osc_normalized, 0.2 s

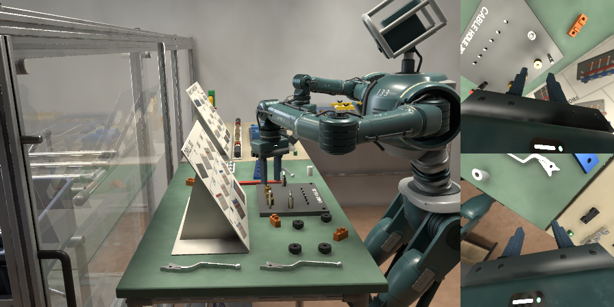R 300 -399 135, 0 -1 -100, 77 -64 1, 56. L 464 111 99, 0 0 -100, 81 58 0, 40. Base. Camera 546 1376 493, 3 -97 -24, -100 -2 -4

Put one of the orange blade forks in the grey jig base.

[0.000, 0.000, 0.000, 0.000, 0.000, 0.000, -0.01, -0.013, 0.291, 0.029, -0.003, -0.007, -0.104, 0.27, 0.000, 0.000, 0.000]
